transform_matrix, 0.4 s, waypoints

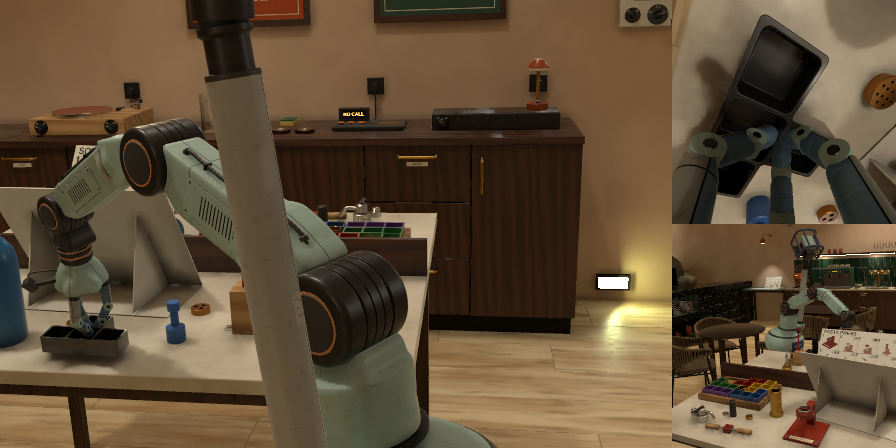R 644 -215 898, 10 -19 -98, 30 -93 21, 0, tips 0 -15 145, 5 -1 146, -5 0 146. Base. Camera -479 829 1493, 47 -84 -27, -88 -48 -4
matrix: 0.948 0.304 0.098 0.644 0.318 -0.929 -0.190 -0.215 0.033 0.211 -0.977 0.898; gripper: 0.000; thumb: 0.000 -0.015 0.145; index: 0.005 -0.001 0.146; middle: -0.005 0.000 0.146
base: 0.000 0.000 0.000

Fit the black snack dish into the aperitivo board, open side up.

matrix: 0.954 0.222 0.200 0.630 0.263 -0.942 -0.210 -0.211 0.142 0.253 -0.957 0.998; gripper: 0.027; thumb: 0.000 0.004 0.134; index: -0.026 -0.015 0.120; middle: 0.025 -0.014 0.120
